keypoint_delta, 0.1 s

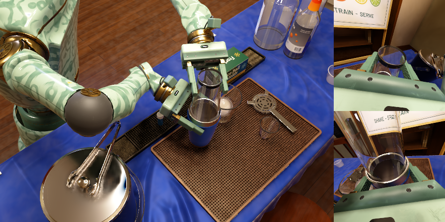R 112 705 490, 85 28 -46, -48 0 -88, 88. L 106 574 483, 11 26 -96, -99 -1 -12, 64. Camera 840, 0 81 59, 100 0 0

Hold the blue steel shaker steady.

R500499500495500491505500509 L502500499509504503488504500
